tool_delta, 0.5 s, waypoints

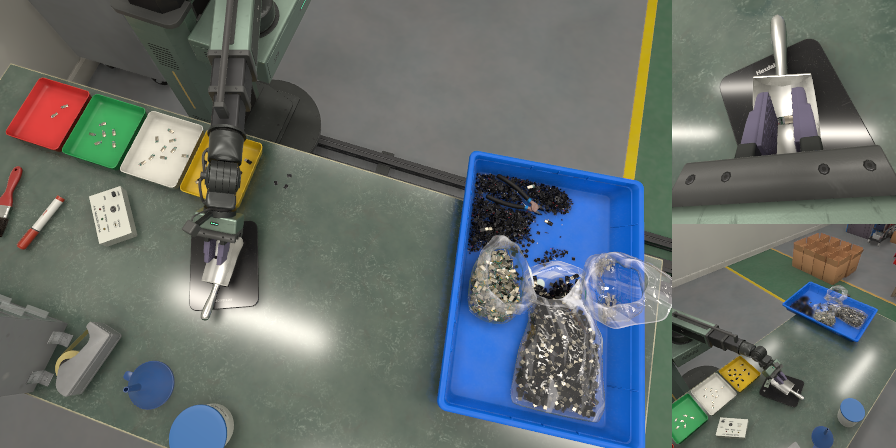R -277 902 200, -17 56 -81, -98 0 21, 18. Base. Camera 992, -1 96 29, 100 1 0

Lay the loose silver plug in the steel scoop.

R491500507500491501482 B500500500
